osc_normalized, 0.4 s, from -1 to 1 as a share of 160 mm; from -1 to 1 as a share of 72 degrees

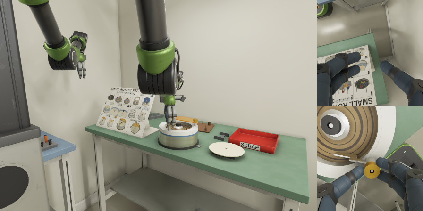R 588 41 135, -3 -4 -100, -62 -78 5, 18, tips 0 -17 146, 12 18 147, -12 17 147. L 531 685 353, 0 0 -100, 35 94 0, 30, tips 0 24 145, 12 -23 146, -12 -23 146. Base. Camera -185 -452 409, 79 57 -20, 58 -81 -1

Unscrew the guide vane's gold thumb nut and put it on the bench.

[-0.006, 0.001, -0.001, 0.003, -0.001, 0.404, 1.00, 0.000, 0.087, -0.039, 0.000, -0.050, -0.025, 0.000, -0.040, -0.022, 0.000, 0.000, 0.000, 0.000, 0.000, 0.000, 0.53, 0.000, 0.000, 0.000, 0.000, 0.000, 0.000, 0.000, 0.000, 0.000, 0.000, 0.000, 0.000]
